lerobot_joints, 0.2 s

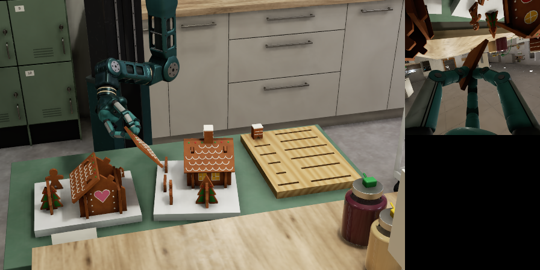R joints 97 -8 121 31 -74 -107, 229 -353 214, 90 -28 -33, 43 65 62, 3, tips 0 -15 152, 6 4 150, -6 3 151. Torso joints 811. Base. Camera 1236 -1546 1030, -47 74 -47, 84 53 -1
{"j1.pos": 96.9, "j2.pos": -7.7, "j3.pos": 120.8, "j4.pos": 30.6, "j5.pos": -73.7, "j6.pos": -107.4, "grip.pos": 2, "thumb_x.pos": 0.0, "thumb_y.pos": -14.9, "thumb_z.pos": 152.2, "index_x.pos": 6.1, "index_y.pos": 3.5, "index_z.pos": 150.0, "middle_x.pos": -5.9, "middle_y.pos": 3.4, "middle_z.pos": 151.1, "t1.pos": 811.0, "forward.pos": 0.0, "left.pos": 0.0, "turn_left.pos": 0.0}

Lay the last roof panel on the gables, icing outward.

{"j1.pos": 101.2, "j2.pos": -2.7, "j3.pos": 110.8, "j4.pos": 29.5, "j5.pos": -75.1, "j6.pos": -105.3, "grip.pos": 5, "thumb_x.pos": 0.0, "thumb_y.pos": 5.0, "thumb_z.pos": 140.9, "index_x.pos": -12.8, "index_y.pos": -7.4, "index_z.pos": 136.0, "middle_x.pos": 14.9, "middle_y.pos": -8.5, "middle_z.pos": 135.1, "t1.pos": 811.1, "forward.pos": 0.2, "left.pos": 0.0, "turn_left.pos": 0.0}
